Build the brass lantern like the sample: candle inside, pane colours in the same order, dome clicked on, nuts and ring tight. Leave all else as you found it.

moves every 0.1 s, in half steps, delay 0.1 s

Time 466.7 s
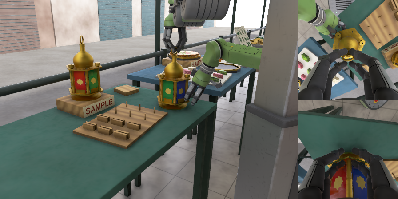C519 R547593518467593517455500411017t519483647i518517646m482517647r482484647e628533458 L527537528500600500405500468002t519509647i518491647m482491647r482510647e531497455

L500504498500524500500
Rr500496502 L500504498500538500500
L498502500500550500500
L498500500500568500500
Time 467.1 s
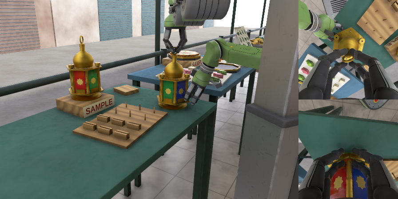C519 R548593518467593517455500411017t519483647i518517646m482517647r482484647e628533458 L527538528500600500401500488002t519509647i518491647m482491647r482510647e531497454

L500500500502582500500
L500498500502590500500e500494496
L500500498500588500500e500500498
L500500498500576500500m500499500
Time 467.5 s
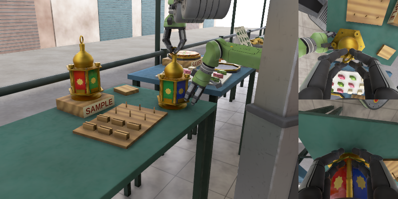C519 R548593518467593517455500411017t519483647i518517646m482517647r482484647e628533458 L527537528500600500411500547002t519509647i518491647m482491647r482509647e531494453

Rr500495501 L500500498500560500500e500498498
L500500498500534500500
hold
Lm500498501
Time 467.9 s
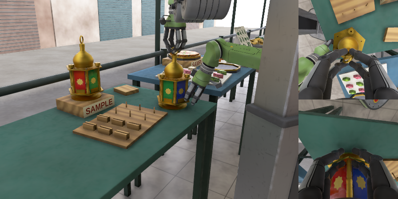C519 R547593518467593517455500411017t519483647i518517646m482517646r482483646e628534458 L527538528500600500433500575002t519509647i518491647m482491646r482509647e531494453

hold
L500498498500502500500
L500498498500514500500
L500500498500524500500
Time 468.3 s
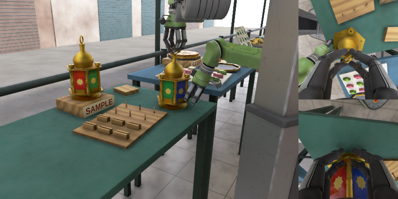C519 R547593518467593517455500411017t519483647i518517646m482517646r482483646e628534458 L527537528500600500435500576002t519509647i518491647m482491647r482509647e531494454

Rr500496502e498498502 L500500500500530500500m500498500e500504500
L500500498500532500500
L500498498502532500500
L500500498500530500500
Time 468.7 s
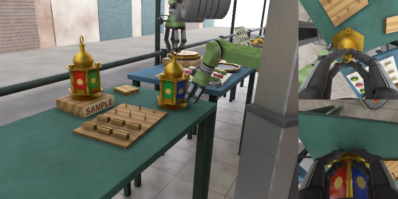C519 R547593518467593517455500411017t519483647i518517646m482517646r482484646e628533458 L527538528500600500453500588002t519509647i518491647m482491646r482509647e531494454

L500500498500518500500
Rr500495502
hold
Lm500497501
L500498500500502500500
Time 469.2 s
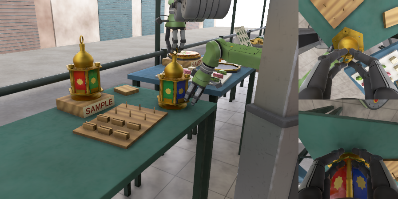C519 R548593518467593517455500411017t519483647i518517646m482517646r482484646e628533458 L527538528500600500463500593002t519509647i518491647m482491646r482509647e531493453

Re498498502 L500498500500514500500e500510502
L500500498500526500500m500498501
L498500498500530500500
L498500498500532500500
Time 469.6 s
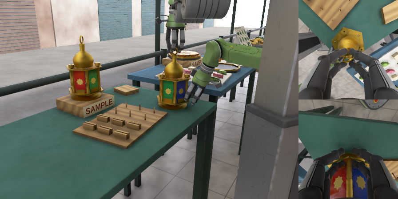C519 R547593518467593517455500411017t519483647i518517646m482517646r482484646e628533458 L527538528500600500475500597002t519509647i518491647m482490647r482509647e531495454

L500500500500532500500
Rm500505503 L500500498500530500500m500499501e500502498
L500500498500518500500
hold
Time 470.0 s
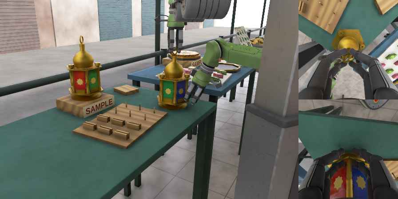C519 R547593518467593517455500411017t519483647i518517646m482517647r482483647e628533458 L527537528500600500496500600002t519509647i518491647m482490647r482509647e531494453

hold
L498500500500514500500
Re498498502 L498500500502526500500m500499500e500506500
L498500500502530500500t499501499
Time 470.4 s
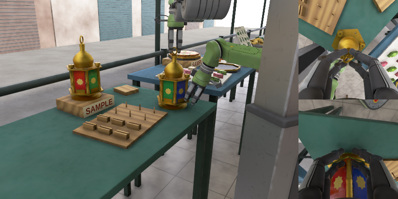C519 R547593517467593517455500411017t519483647i518517646m482516647r482483647e628533458 L527537528500600499503501600002t519509647i518491647m482490647r482509647e531494453

Rm500506502 L498500498500532500500
L498500500500532500500
L500500500500530500500
L500498500500520500500
